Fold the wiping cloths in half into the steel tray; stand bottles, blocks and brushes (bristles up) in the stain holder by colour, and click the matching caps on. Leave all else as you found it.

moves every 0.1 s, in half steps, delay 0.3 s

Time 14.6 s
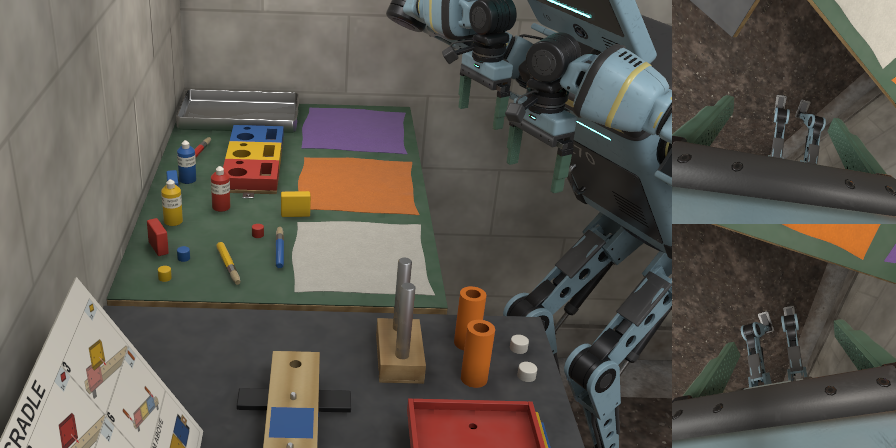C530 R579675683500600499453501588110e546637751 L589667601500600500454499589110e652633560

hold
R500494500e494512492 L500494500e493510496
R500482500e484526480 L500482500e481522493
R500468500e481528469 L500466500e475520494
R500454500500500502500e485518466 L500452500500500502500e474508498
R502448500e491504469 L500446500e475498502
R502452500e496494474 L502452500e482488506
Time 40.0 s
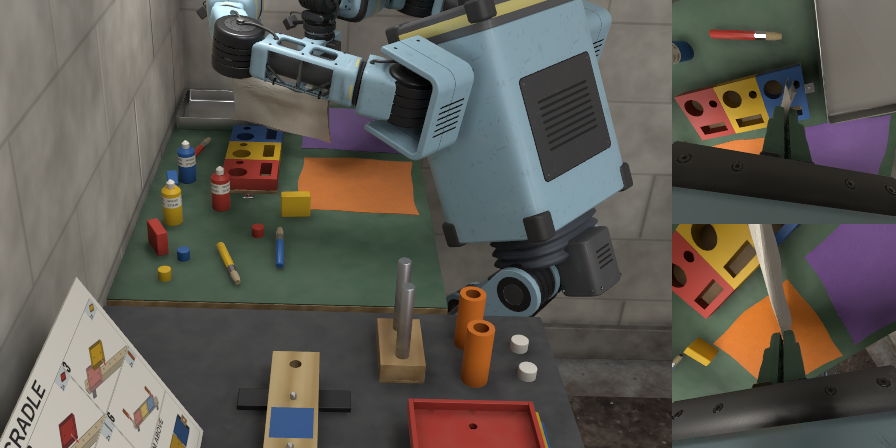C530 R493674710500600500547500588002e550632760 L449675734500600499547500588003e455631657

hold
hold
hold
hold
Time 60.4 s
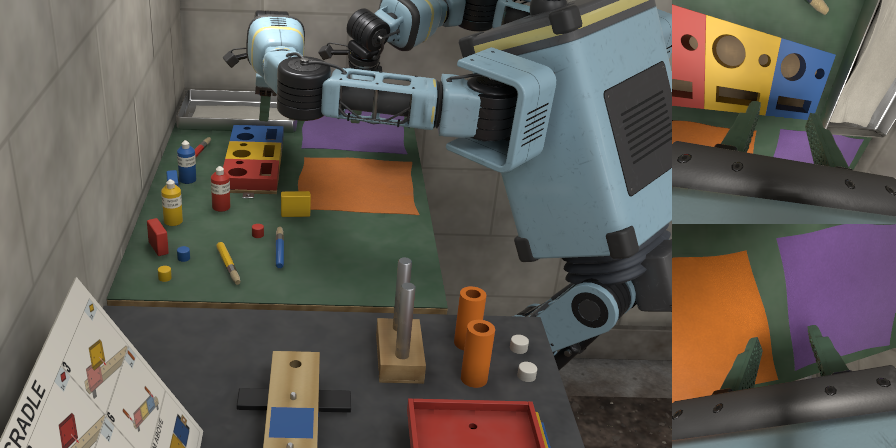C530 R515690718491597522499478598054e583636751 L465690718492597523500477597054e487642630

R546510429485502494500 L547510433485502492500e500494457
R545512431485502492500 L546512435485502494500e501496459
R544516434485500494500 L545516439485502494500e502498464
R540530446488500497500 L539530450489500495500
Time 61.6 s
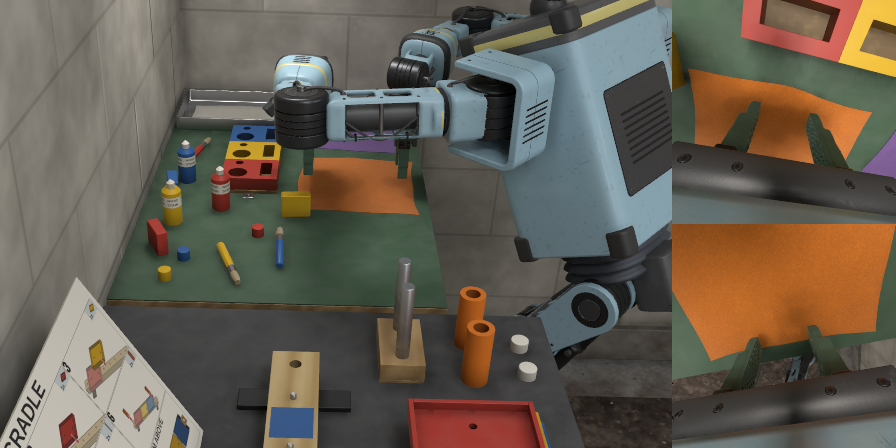C530 R539709684500600500501500600054e581650748 L489709686500600500501500600054e487646609

hold
hold
hold
R500500502 L500502502
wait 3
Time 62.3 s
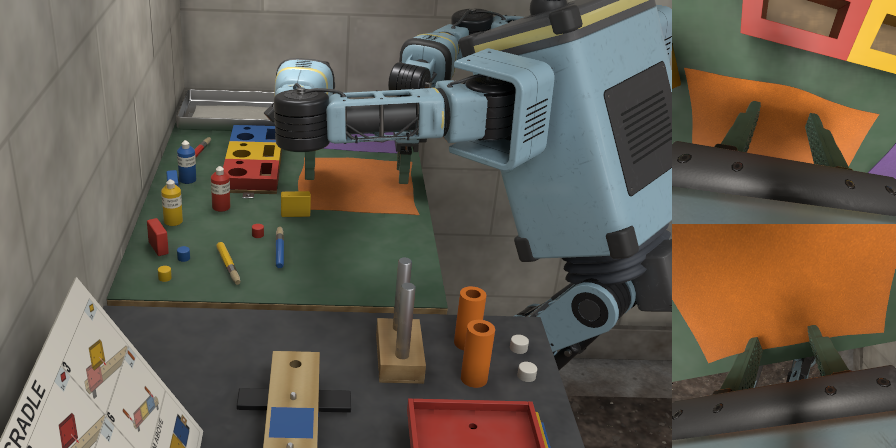C530 R540711684500600500501500600054e581651748 L490711686500600500501500600054e487647609

R500502500 L500502502
R500508502 L500506502
R500512502 L500510502
R500512502 L500512502
R500510502 L500512502
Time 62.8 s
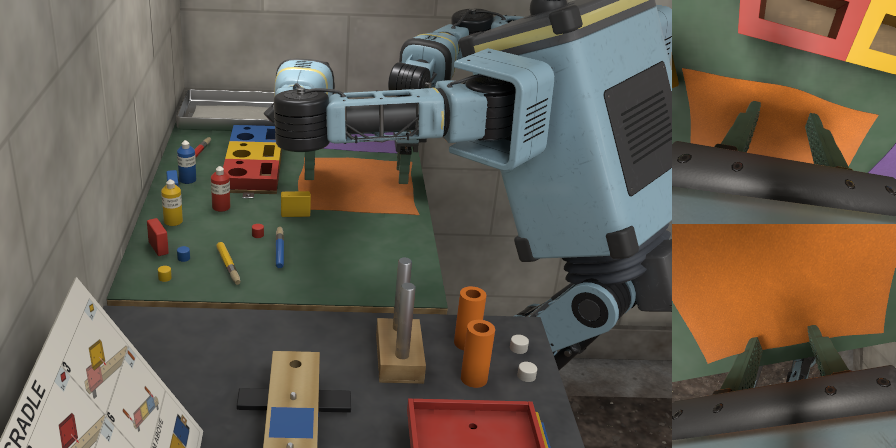C530 R540711684500600500501500600054e581651748 L489711686500600500501500600054e487647609

R500510502 L500512502
R500512502 L500510502
R500510502 L500508502
R500508500 L500508502
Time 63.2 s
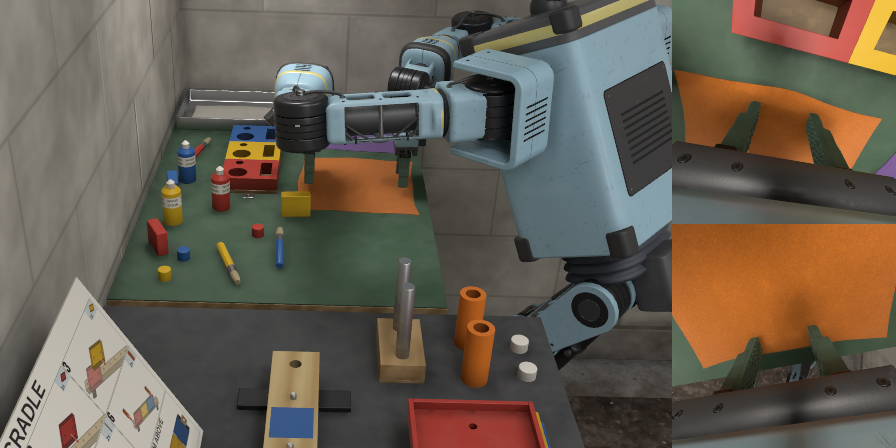C530 R540714684500600500501500600054e582652748 L489714687500600500501500600054e487648610

R500506500 L500508500
R500506500 L500508500
R500508500 L498506500
R500508500 L500506500
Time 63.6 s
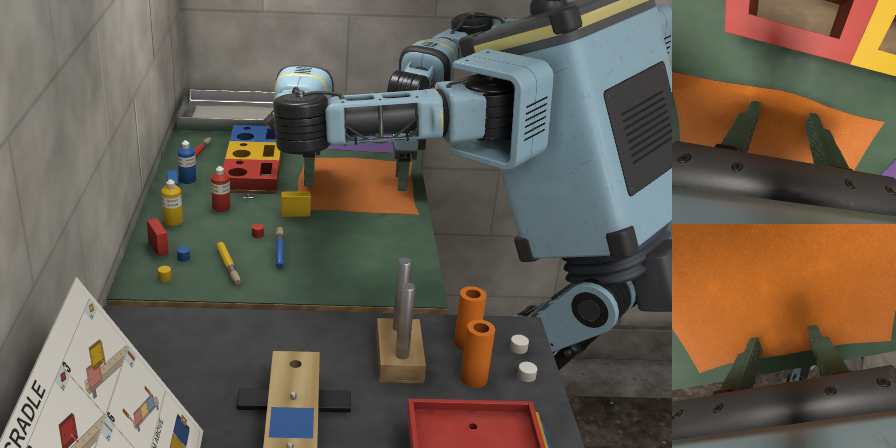C530 R540716685500600500501500600054e582653748 L489716687500600500501500600054e487649610

R500506500 L500506500
R500506500 L500506500
R500508500 L500508500
R500500500 L500500500
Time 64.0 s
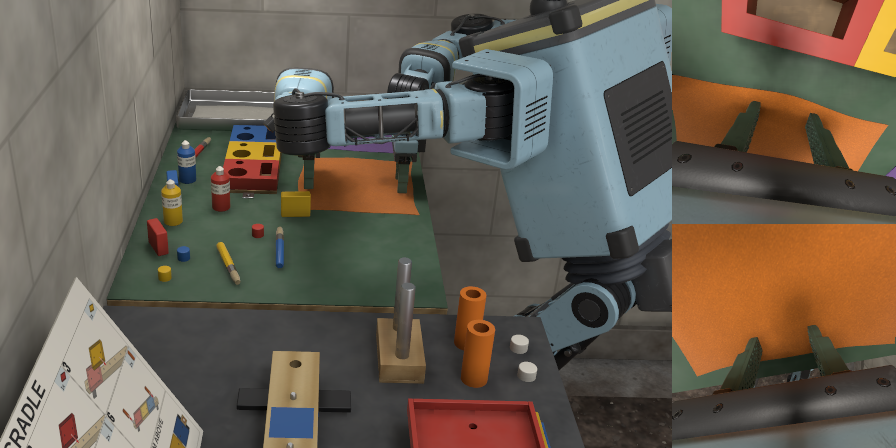C530 R540717685500600500501500600054e582654748 L489717687500600500501500600054e487650610

hold
hold
hold
hold
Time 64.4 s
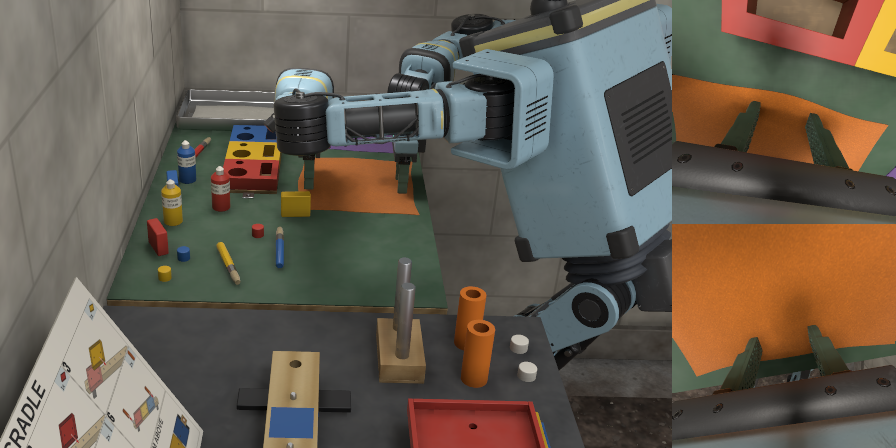C530 R540717685500600500501500600054e582654748 L489717687500600500501500600054e487650610

hold
hold
R500502500 L500502500
R500504500 L500504500
R500506500 L500506500
hold
hold
R500506500500500498493 L500506500500500500494
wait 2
L500504500
